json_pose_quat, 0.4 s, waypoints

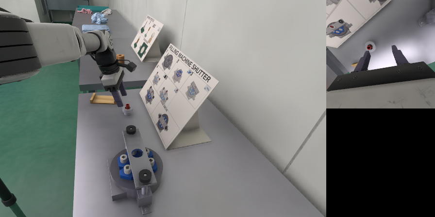R 612 398 116, 23 13 -96, 16 -98 -9, 62. Base. Camera 858 -194 503, -11 82 -56, 98 19 8
{"arm": {"position": [0.612, 0.398, 0.116], "rotation": [0.055, -0.988, -0.072, -0.122], "gripper": 0.062}, "base": [0.000, 0.000, 0.000]}

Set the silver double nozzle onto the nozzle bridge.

{"arm": {"position": [0.593, 0.441, 0.092], "rotation": [0.043, -0.953, -0.249, -0.167]}}
